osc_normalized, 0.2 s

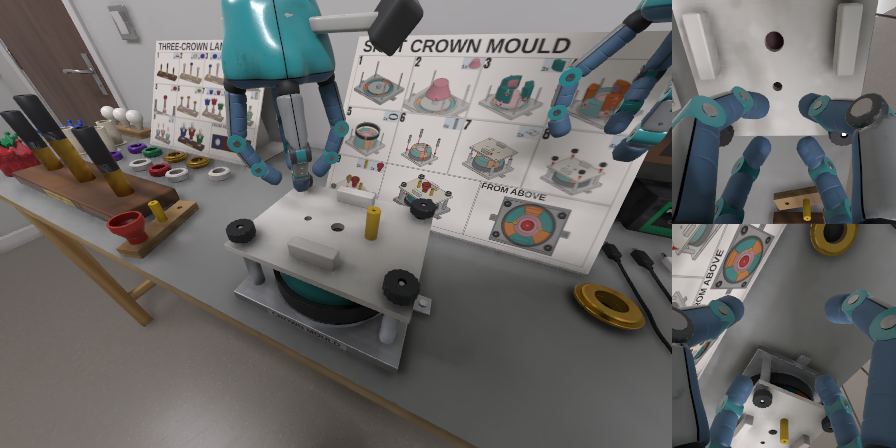R 370 -257 191, 0 0 -100, -77 63 0, 70, tips 0 -41 123, 42 0 123, 0 42 123, -42 0 123. L 374 40 155, 4 -4 -100, -96 -29 -2, 31, tips 0 22 123, 22 0 123, 0 -22 123, -22 0 123. Base. Head 0 38. Camera 163 0 250, 78 0 -62, 0 -100 0

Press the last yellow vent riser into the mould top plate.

[0.000, 0.000, 0.000, 0.000, 0.000, 0.000, -0.10, 0.000, 0.000, 0.000, 0.000, 0.000, 0.000, 0.000, 0.000, 0.000, 0.000, 0.000, 0.000, 0.106, 0.271, -0.035, 0.007, 0.011, 0.083, 0.50, 0.000, 0.000, 0.000, 0.000, 0.000, 0.000, 0.000, 0.000, 0.000, 0.000, 0.000, 0.000, 0.000, 0.000, 0.000, 0.000, 0.000]
